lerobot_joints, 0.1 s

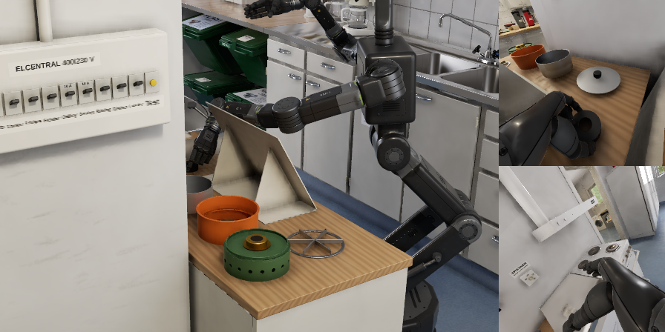R joints 32 76 19 121 -103 65 -84, 451 -348 1262, 60 73 -33, 78 -62 5, 96, tips 15 -12 123, 21 106 124, 4 106 125, -13 107 122, -28 104 102. L joints 73 2 -78 45 24 -92 142, 678 131 819, 45 -1 -89, -2 -100 0, 40, tips 15 -9 124, 15 -83 125, 6 -44 73, -10 -40 64, -21 -39 58. Torso joints 263. Base. Camera 416 2568 1782, 2 -93 -37, -100 -3 1
{"right_j1.pos": 31.9, "right_j2.pos": 76.0, "right_j3.pos": 18.8, "right_j4.pos": 121.5, "right_j5.pos": -103.1, "right_j6.pos": 65.1, "right_j7.pos": -83.9, "right_grip.pos": 100, "right_thumb_x.pos": 14.9, "right_thumb_y.pos": -12.0, "right_thumb_z.pos": 123.1, "right_index_x.pos": 21.1, "right_index_y.pos": 105.6, "right_index_z.pos": 124.2, "right_middle_x.pos": 3.9, "right_middle_y.pos": 106.3, "right_middle_z.pos": 125.3, "right_ring_x.pos": -12.5, "right_ring_y.pos": 106.7, "right_ring_z.pos": 121.6, "right_little_x.pos": -28.1, "right_little_y.pos": 104.4, "right_little_z.pos": 102.2, "left_j1.pos": 73.4, "left_j2.pos": 2.5, "left_j3.pos": -78.2, "left_j4.pos": 45.3, "left_j5.pos": 24.3, "left_j6.pos": -91.7, "left_j7.pos": 141.9, "left_grip.pos": 41, "left_thumb_x.pos": 15.2, "left_thumb_y.pos": -8.9, "left_thumb_z.pos": 124.4, "left_index_x.pos": 15.0, "left_index_y.pos": -83.4, "left_index_z.pos": 125.4, "left_middle_x.pos": 6.4, "left_middle_y.pos": -43.8, "left_middle_z.pos": 72.6, "left_ring_x.pos": -9.8, "left_ring_y.pos": -40.3, "left_ring_z.pos": 64.4, "left_little_x.pos": -21.2, "left_little_y.pos": -39.1, "left_little_z.pos": 58.0, "t1.pos": 262.9, "forward.pos": 0.0, "left.pos": 0.0, "turn_left.pos": 0.0}

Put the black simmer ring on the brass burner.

{"right_j1.pos": 31.9, "right_j2.pos": 76.0, "right_j3.pos": 18.8, "right_j4.pos": 121.5, "right_j5.pos": -103.1, "right_j6.pos": 65.1, "right_j7.pos": -83.9, "right_grip.pos": 100, "right_thumb_x.pos": 14.9, "right_thumb_y.pos": -12.0, "right_thumb_z.pos": 123.1, "right_index_x.pos": 21.1, "right_index_y.pos": 105.6, "right_index_z.pos": 124.3, "right_middle_x.pos": 3.9, "right_middle_y.pos": 106.3, "right_middle_z.pos": 125.3, "right_ring_x.pos": -12.6, "right_ring_y.pos": 106.7, "right_ring_z.pos": 121.6, "right_little_x.pos": -28.2, "right_little_y.pos": 104.3, "right_little_z.pos": 102.2, "left_j1.pos": 73.4, "left_j2.pos": 2.5, "left_j3.pos": -78.2, "left_j4.pos": 45.3, "left_j5.pos": 24.3, "left_j6.pos": -91.7, "left_j7.pos": 141.9, "left_grip.pos": 26, "left_thumb_x.pos": 15.2, "left_thumb_y.pos": -22.9, "left_thumb_z.pos": 123.4, "left_index_x.pos": 16.0, "left_index_y.pos": -69.4, "left_index_z.pos": 124.4, "left_middle_x.pos": 6.4, "left_middle_y.pos": -43.8, "left_middle_z.pos": 69.6, "left_ring_x.pos": -9.8, "left_ring_y.pos": -40.2, "left_ring_z.pos": 61.4, "left_little_x.pos": -20.2, "left_little_y.pos": -39.1, "left_little_z.pos": 55.0, "t1.pos": 263.0, "forward.pos": 0.1, "left.pos": -0.1, "turn_left.pos": 0.0}
